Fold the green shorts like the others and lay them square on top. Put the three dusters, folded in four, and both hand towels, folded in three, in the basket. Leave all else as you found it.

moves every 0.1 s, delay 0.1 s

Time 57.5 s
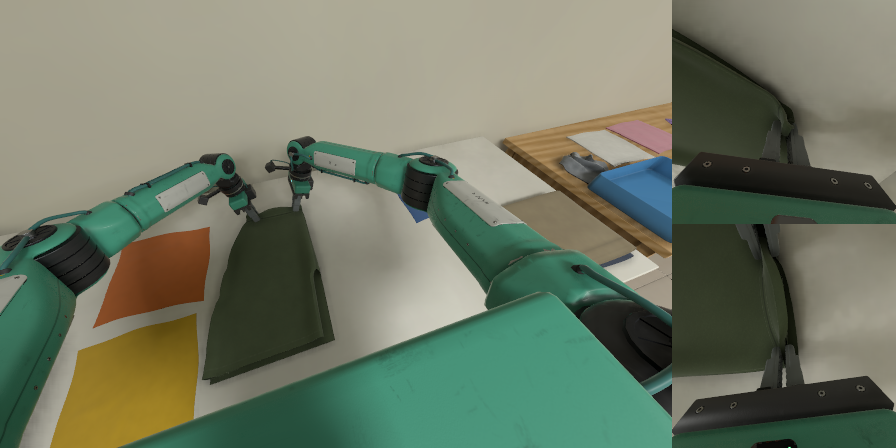C550 R468655395479597484468508594006e552585349 L435654385526596500470508595009e393581299 E482550

R502505498
R502505498500500499490
R502505498
hold
hold
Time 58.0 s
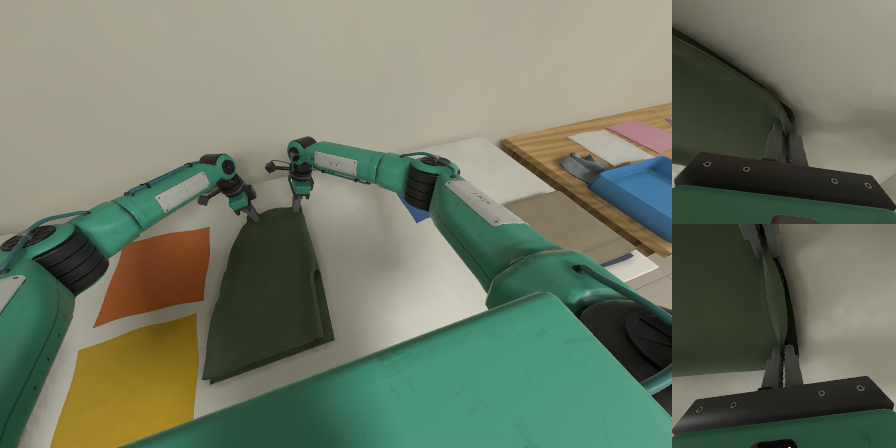C550 R468654395479597484468508594004e553585349 L435654385526597500470508595006e393581299 E482550

R502501497 L500500496
R503495494 L501495493
R504489492 L502489491
R504482491 L502483490
R504478491 L502480490500500500490e491489496
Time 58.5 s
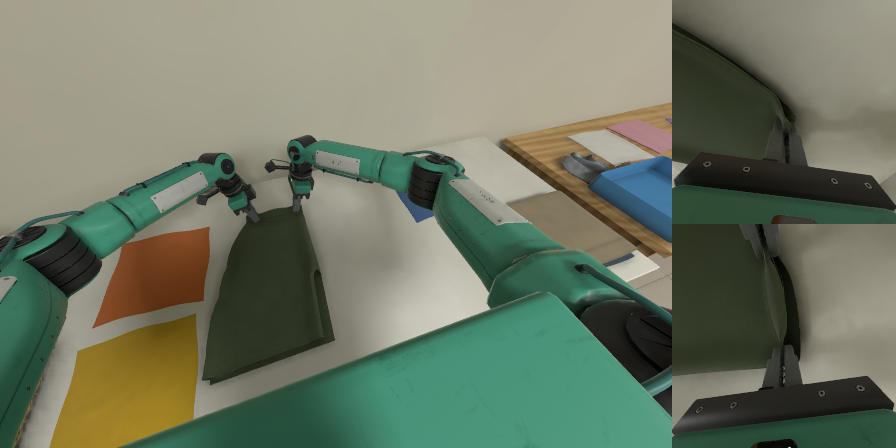C550 R469652392480597484468509594003e556583349 L435651382526597499470509595005e391580297 E482550

R503480491 L502483490e493491497
R503486493 L502487492e497494500
R502491496 L501491495
R502494498
hold
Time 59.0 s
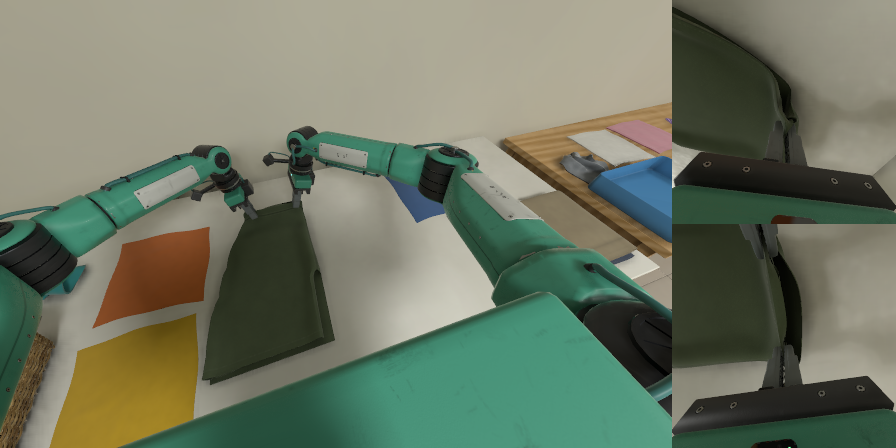C550 R470644389480597485468508594003e561580350 L437643379526597499470509595004e386575295 E482550

hold
R501499499
R501498498 L500498497
R503494494501500500500 L501493493501500500500
R505488488502500501500 L503487488503500501500
R506481483503500501500 L505482482504500501500
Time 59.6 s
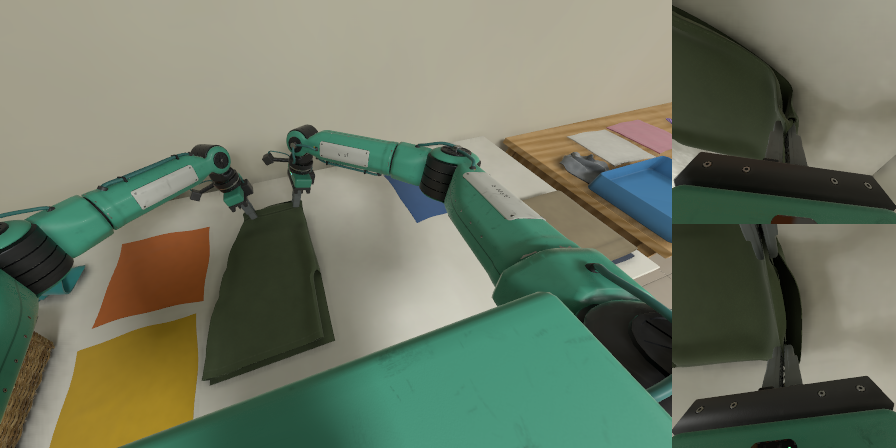C550 R470642388480597485468508595003e563579350 L437642378526597500470508595004e384575294 E482550

R508477479504501501500 L506478478503500501500
R508477478504501501500 L506477478503499501500
R508477478504500501500 L507477478504499501500
R508477479504500501500 L507477478504500502500e486488489
R508476478504501501500 L506476477504500502500e488486491
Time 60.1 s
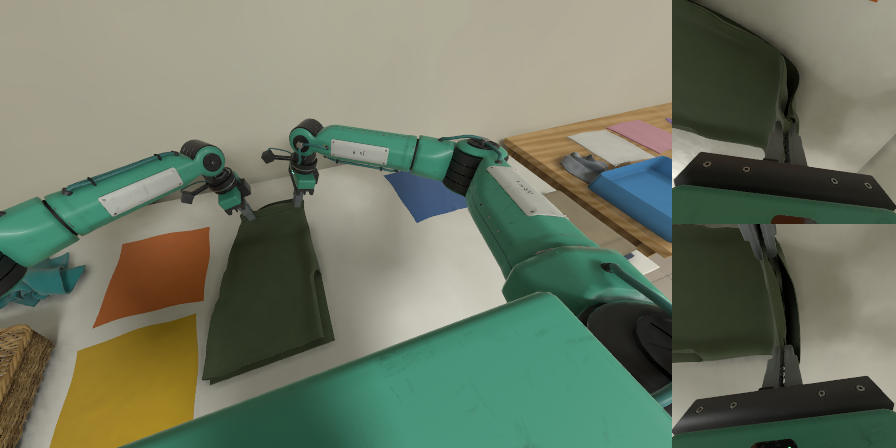C550 R473631377477597492469500595003e574575350 L440631368523597507469500595004e375570288 E482550

R508476478504501501500 L506476477504499501500e488487490
R508476478504501501500 L506476477504499501500
R508477478504500501500 L506477477503500501500
R508477478504500501500 L506477478503500502500
R508478480504501501500 L506479480504500502500
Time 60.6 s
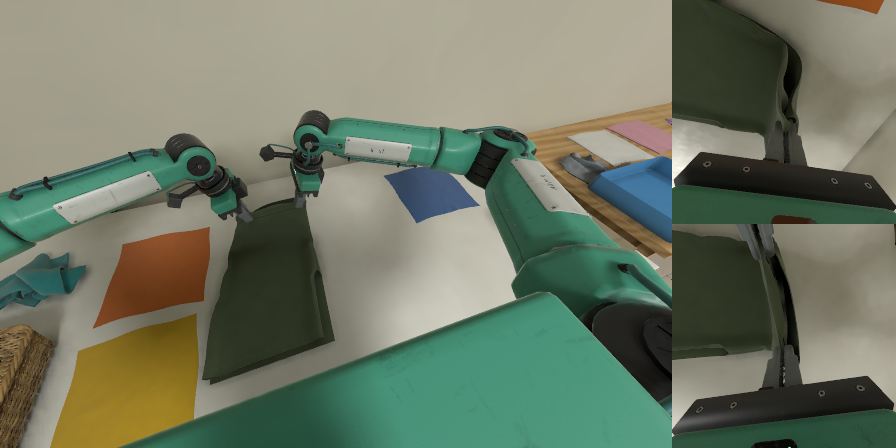C550 R477619366474597500470492595003e583570350 L444619356521597515468492595004e368563282 E482550

R507481482503501500500 L505481482503499501500
R506485486502500500500 L504484485502499501500
R504489490502500500500 L502489489502500501500
R503494495 L501494494
hold
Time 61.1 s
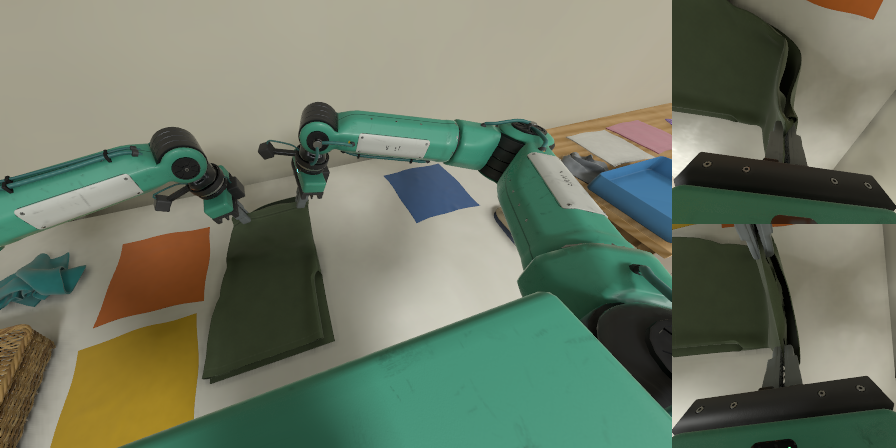C550 R480610358473596505471487595003e587566349 L447610348519596521468486594004e365559279 E482550

hold
hold
R501498499
B499500500
B492500500
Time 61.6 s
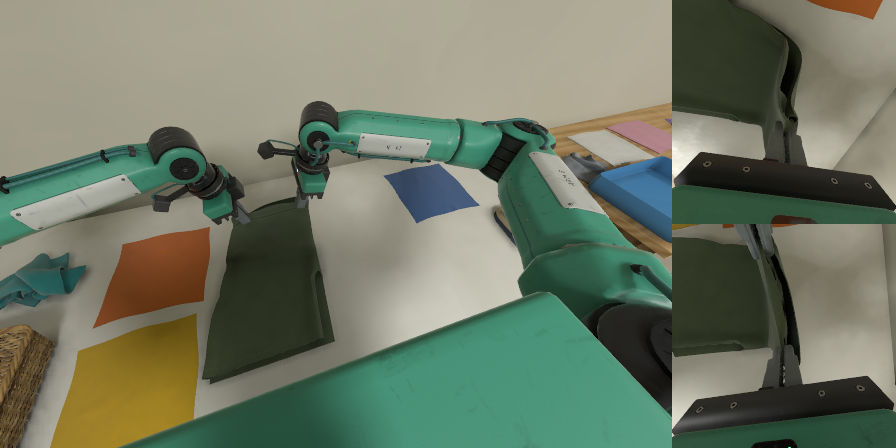C550 R480610357473596505471487595003e587566349 L447610347519596521468486594004e364559278 E482550

B479500500
B464500500
B452500501
B446500501
B445499501
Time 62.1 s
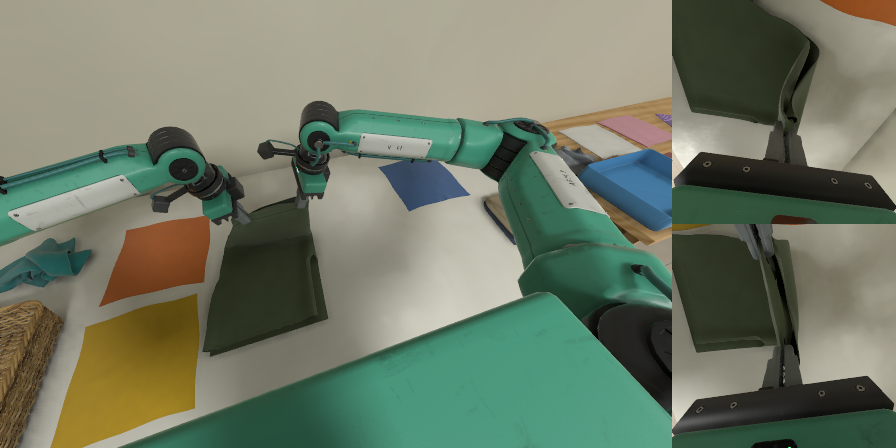C550 R480610356473596505471486595003e587565352 L447609347519596521468486594004e363558281 E482550

B448499500
B456500500
B467500500
B482500501
hold
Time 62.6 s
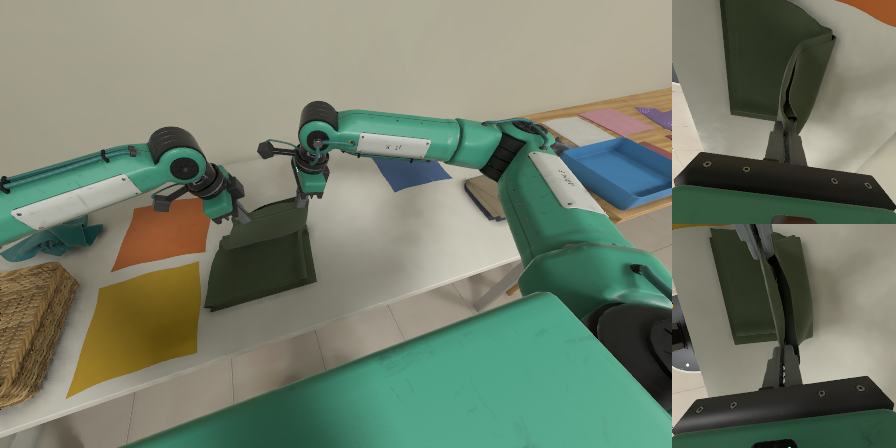C550 R480609358473596506471486595003e586566352 L447609348519596521468486594004e364559281 E482550

hold
hold
hold
hold
hold
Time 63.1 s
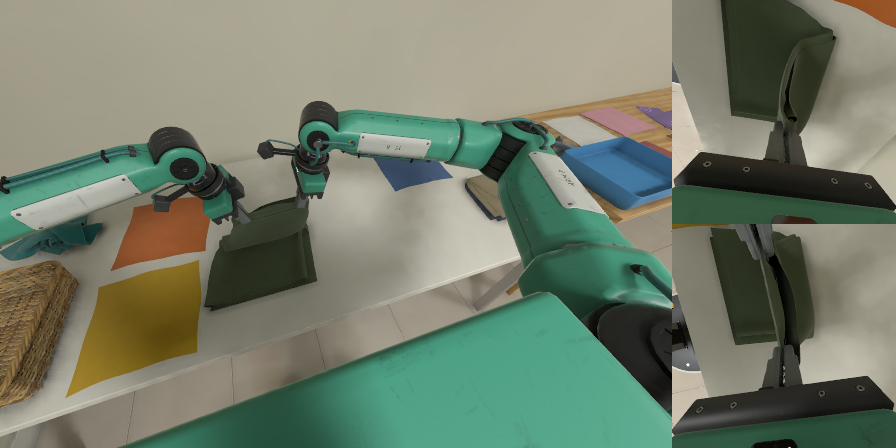C550 R480610357473596505471487595003e587565349 L447610347519596521468486594004e364559278 E482550

hold
hold
R500499499 L500499499
hold
hold
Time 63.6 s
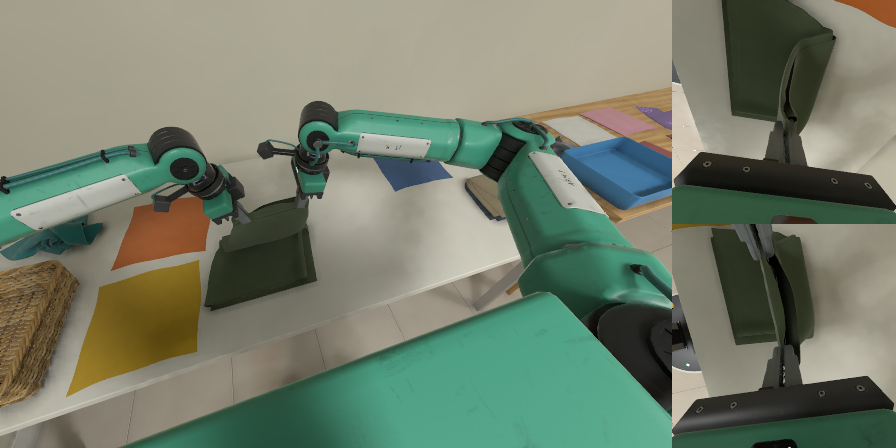C550 R480610357473596505471487595003e587565349 L447610347519596521468486594004e364559278 E482550

R501499499
hold
hold
L500499499
hold
hold
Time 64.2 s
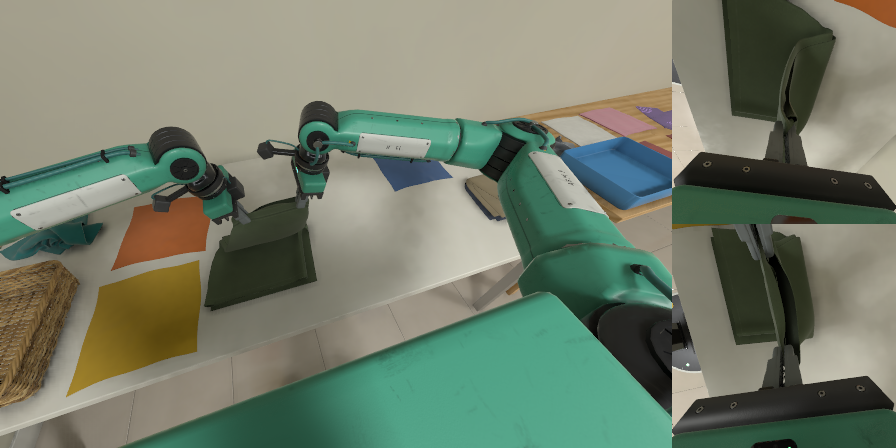C550 R480610357473596505471487595003e587565349 L447610347519596521468486594004e365559278 E482550

hold
hold
R502503494502500501500 L502503494502500500500
R504509489504501502500 L503508488504500501500
R506513483506501502500 L505513483506499502500
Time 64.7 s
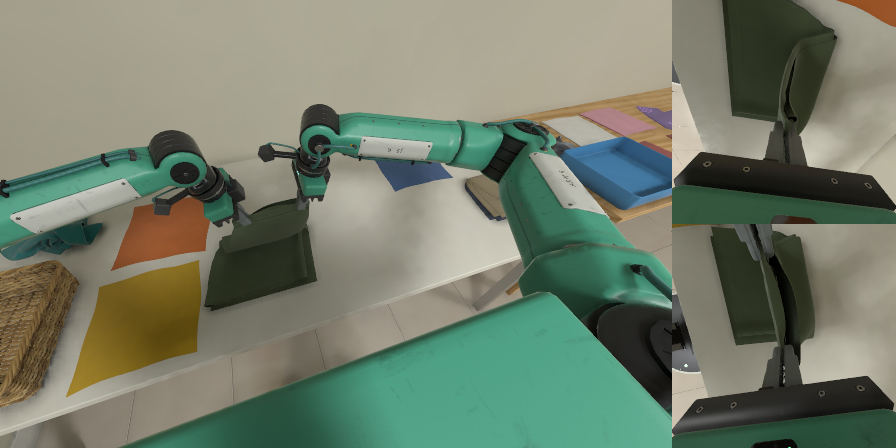C550 R480611355472596507471484595003e588566349 L448611346519596522468484593004e364559278 E482550

R507516481508501502500 L506516480507499502500
R508518480508501502500 L506518479508499503500
R507518480507501503500 L505518480508499503500
R507519481507502502500 L506518480507500502500
R507519481507502502500 L506518480506500502500
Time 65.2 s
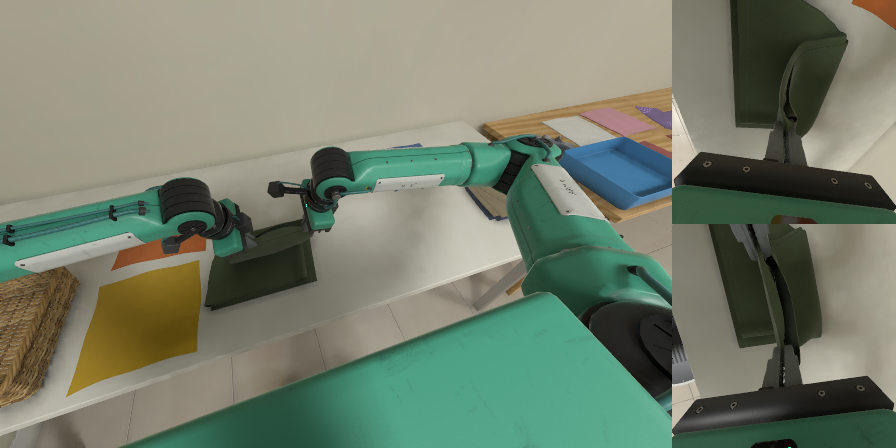C550 R484621346468592520474471592003e593571347 L451621336514592536467470590004e362564274 E482550

R507519481507501502500 L505519480506499502500
R507519481506501502500 L505519480506499502500
R507520481506501502500 L506519480506499502500
R507520482506501501500 L505519480506499502500e502514498
R507520483506501501500 L505520481506499502500e502515498
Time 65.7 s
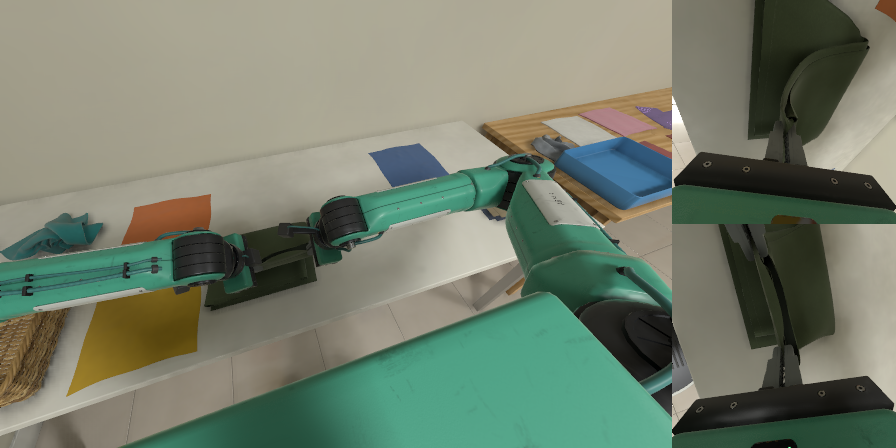C550 R487631336465588532477459588003e595580344 L454631326510588546468459585004e361573272 E482550

R507521483506501502500 L505520481506499502500e503520497
R507521482506501502500 L505520481505499502500
R507521483505501501500 L505520482505499502500
R506520484505501501500 L504519484505499502500
R505518486504501501500e498514494 L504517485504500501500
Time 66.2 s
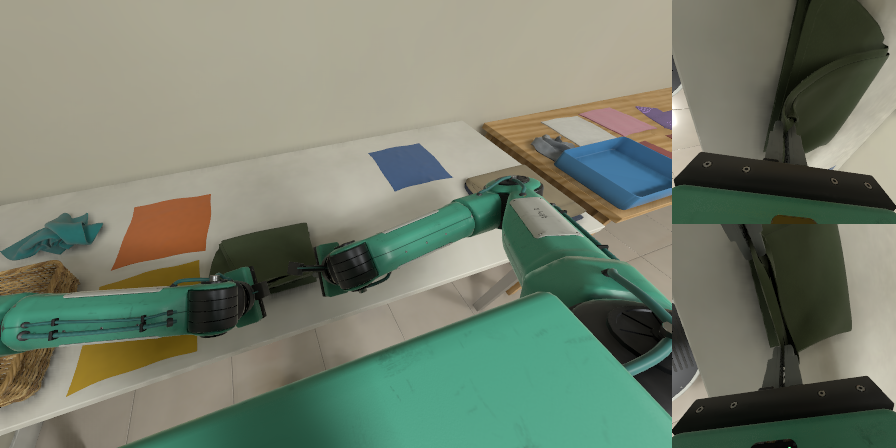C550 R490643326462583540480450584003e596590341 L457643317507583555468450580004e363583271 E482550

R504514489503501500500 L503513488503500501500
R503510492502501500500 L502510491
hold
R502501499501500500500 L500501498
hold
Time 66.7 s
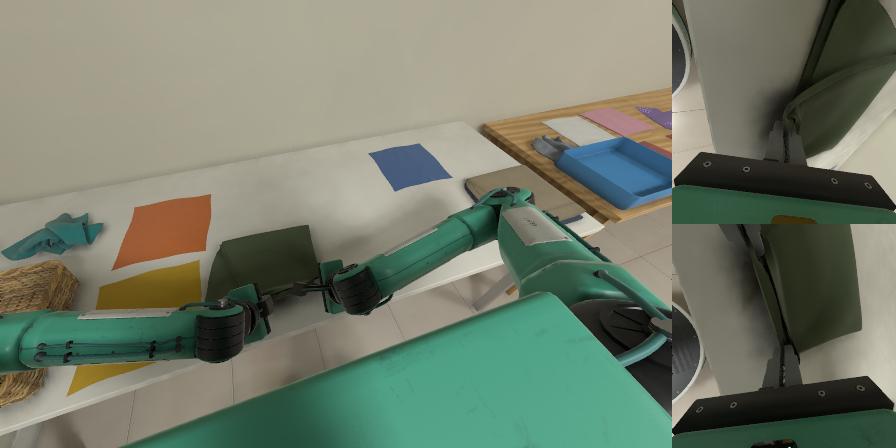C550 R491648322461581544481446582003e595596338 L458648313506581558468447578004e365590269 E482550

hold
R501500499500501499521 L500500498501500501519
R502499496499500499524 L501499495500500500522
R506496486495499498500 L503496485494500499500
R508493478490499496506 L505493477489501497506
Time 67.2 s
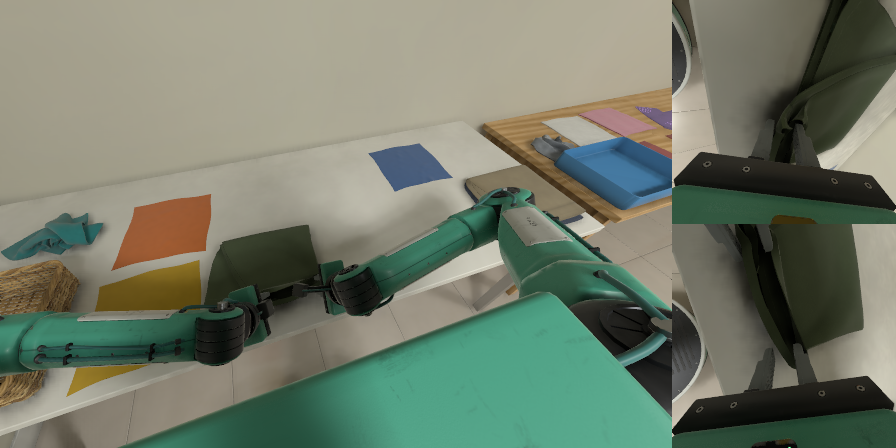C550 R492648321462582543480448583027e596596338 L458648311506582557468448579026e365591269 E482550

R507488482486499495500 L504488481486502496500
R504482490485498495506 L500482490485502496506
R503475497485498495500 L498476495485502496500e491470503
R502471500486498495506 L496472498486502496505e491469501
R502473501488498496500 L494474500488501497500e492473499
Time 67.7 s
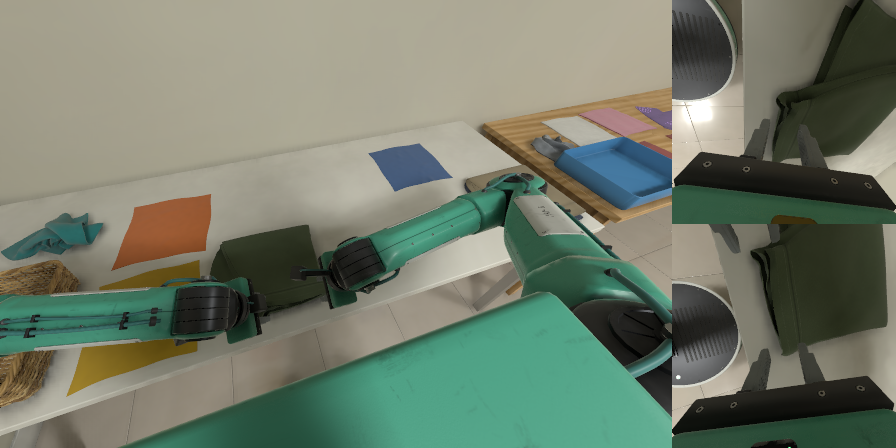C550 R495639315469593519474473593044e597589341 L459639304514593533468473591043e361581269 E482550

R502478503490499496505 L493478501489501497505
R500482509491499496500 L490481506490501498500
R498483515492499497505 L487483511492501498505
R497484520493499497500e500484504 L484485516493501499500
R496486523494499497504e497486504 L482487518493500499504
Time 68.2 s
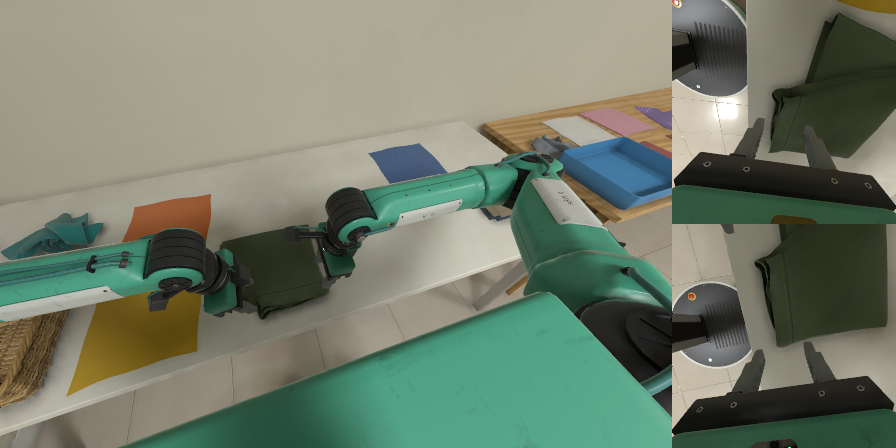C550 R495628320475597501471492595054e598579344 L453628308520597515469492595053e357569267 E482550

R495489525496499497500e496491504 L482490520495500500500
R495492524497500498500e495494503 L482493519496501500500
R496495520498500498500e496496503 L485494516
R498497514e496497502 L489496512499500501500
R499498507e498499501 L495499506
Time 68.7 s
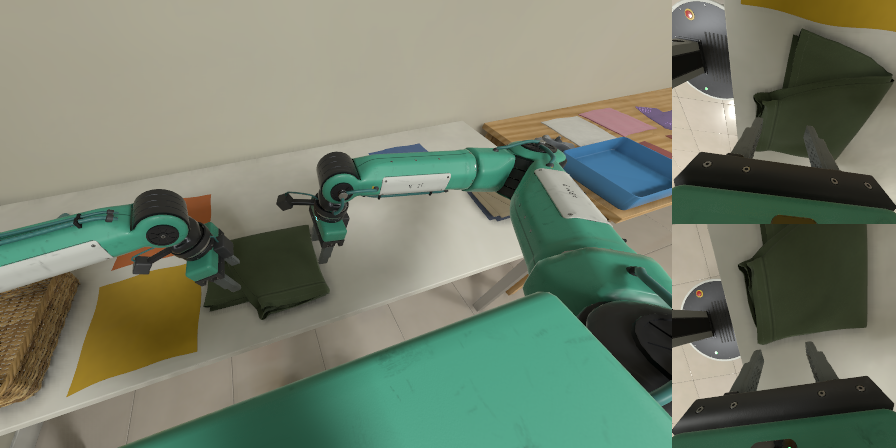C550 R492624333480598494470500595058e596573345 L444624318520598507470500595057e355565264 E482550

Re499498501 L499499501500500500503
hold
R500499499500500500500
hold
L501500499
hold
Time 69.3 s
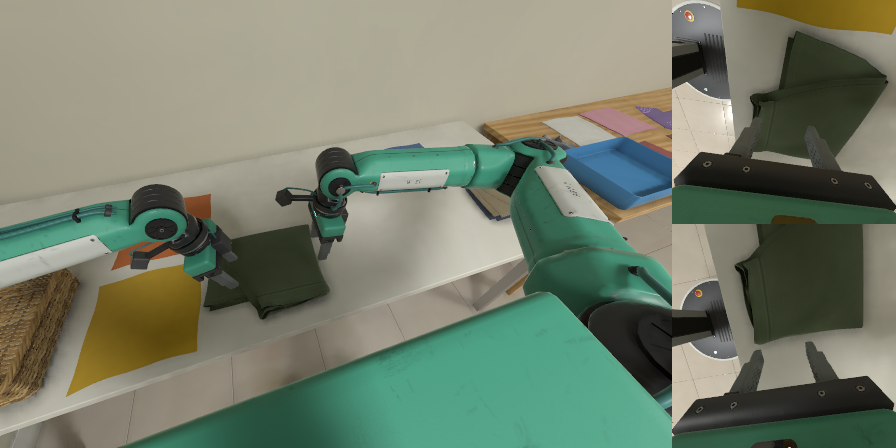C550 R492623334480598494470500595058e595572346 L443623319520598506470500595060e355564265 E482550

hold
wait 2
R496500507499500500500 L496500509499500501500
R491500517498501499500 L491501520498501501497
R487502524498501498500 L488502528498502500500
R484504527497501498500 L486504532497502500500
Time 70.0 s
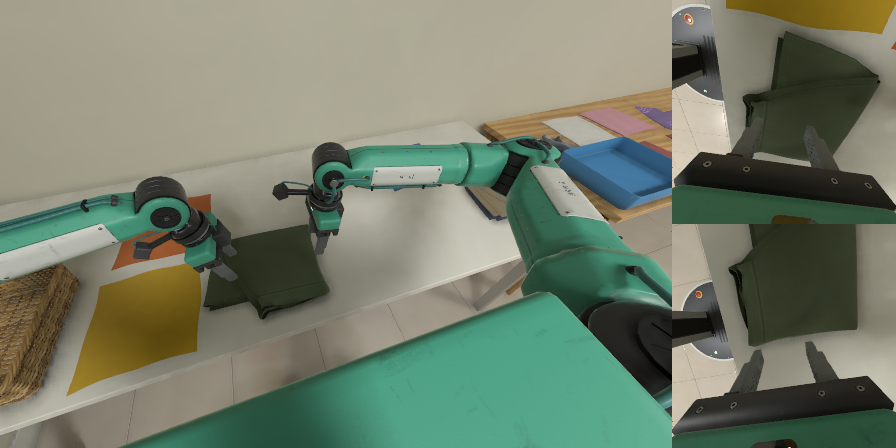C550 R489624340481598492470502596058e593572347 L440624325520598504471502596057e356564266 E482550

R483506527497501498500 L486507532497501500500
R484508526497501498497 L487509531497501500500e511500516
R486510524497501497500 L488510529497502500500e512500517
R487512523497501497500 L488511528497502501497e513504517
R487513522497501498500 L489513525497501501500e514508517
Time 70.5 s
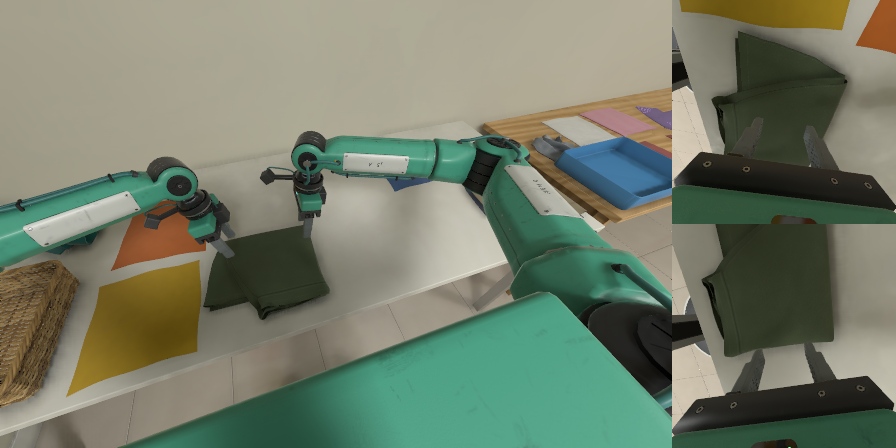C550 R480630356487598485473511596055e579574350 L432630344520598495475510596054e363566275 E482550

R487514521497501498500 L490514524497501500500
R488515520497500498500 L491515522496501500500
R489516518497500498500 L492516521496501501500
R491519515497501497500 L493519517497501501500
R493521512498501498500 L495520514498501500500
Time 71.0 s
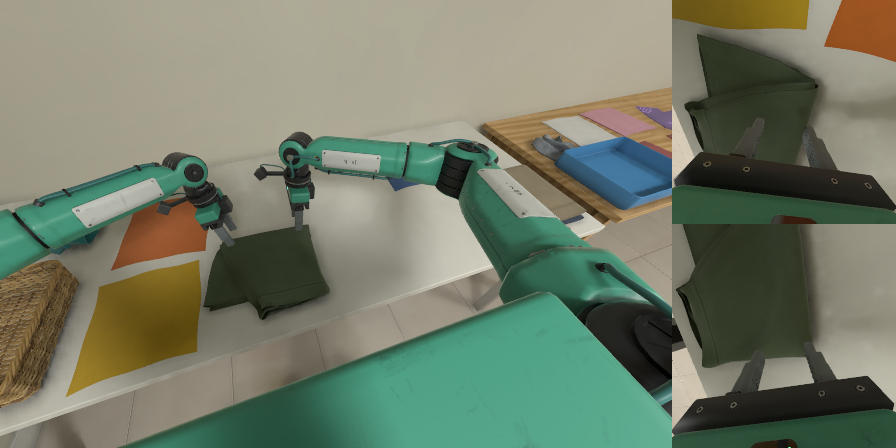C550 R474638366491597479474518595055e569577351 L428638355520597488477517596054e369570282 E482550

R494518508499500499500 L496517510498501500500
R496512506499500499500 L498513506
R499506503 L499506502499500501500
hold
hold
